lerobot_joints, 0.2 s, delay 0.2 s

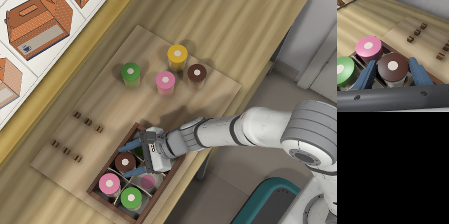R joints -11 26 126 -59 -37 -151, 588 221 101, 54 63 -56, 76 -65 0, 58. Torso joints 422. Base. Camera 313 392 1334, 21 -27 -94, -79 -62 0
{"j1.pos": -11.2, "j2.pos": 25.8, "j3.pos": 126.0, "j4.pos": -59.3, "j5.pos": -36.7, "j6.pos": -150.8, "grip.pos": 53, "t1.pos": 421.5, "forward.pos": 0.0, "left.pos": 0.0, "turn_left.pos": 0.0}

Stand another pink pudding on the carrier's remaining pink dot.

{"j1.pos": -11.2, "j2.pos": 25.2, "j3.pos": 126.0, "j4.pos": -60.0, "j5.pos": -36.4, "j6.pos": -149.9, "grip.pos": 62, "t1.pos": 421.6, "forward.pos": -0.1, "left.pos": 0.0, "turn_left.pos": 0.0}
